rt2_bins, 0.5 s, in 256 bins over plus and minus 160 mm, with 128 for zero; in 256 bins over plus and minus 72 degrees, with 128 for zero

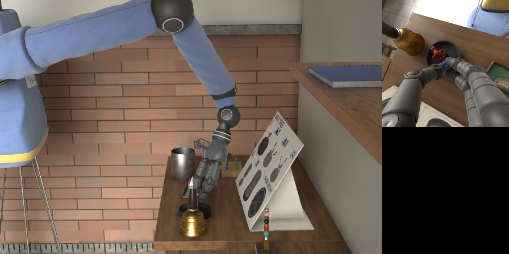R 696 -233 59, -37 -31 -88, -24 94 -23, 0, tips 0 -6 175, 15 7 177, -15 6 177. Base. Camera 496 -1908 721, 10 96 -25, 99 -10 -1

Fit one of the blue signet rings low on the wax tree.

0 126 125 125 128 128 128 255 128 128 128 128 128 128 128 128 128 128 128 128
